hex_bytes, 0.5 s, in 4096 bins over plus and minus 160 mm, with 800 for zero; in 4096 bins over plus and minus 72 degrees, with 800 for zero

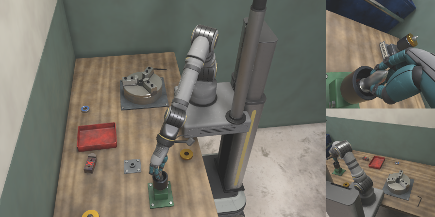R -18 949 699, 0 100 0, -63 0 -78, 6, tips 11 32 103, 23 55 107, 5 45 104. Base. Camera 1085, 0 67 74, 100 0 0

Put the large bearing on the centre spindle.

83D8117E8800800800FFF80A7D380C80880F805800800800800800800
